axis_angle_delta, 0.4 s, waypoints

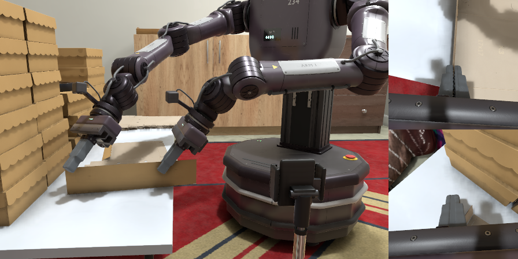R 812 -125 397, 73 12 -67, 7 -99 -10, 0. L 638 -28 371, 47 -40 -79, -59 -80 6, 1. Camera 1114 491 616, -73 -65 -22, -66 75 0

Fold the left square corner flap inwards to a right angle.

right position: -0.8 -1.3 -0.7; rotation: 0.66 0.32 -0.68 4.6; gripper: 0.1
left position: 0.0 0.0 0.0; rotation: -0.71 0.70 -0.07 0.2; gripper: 0.4
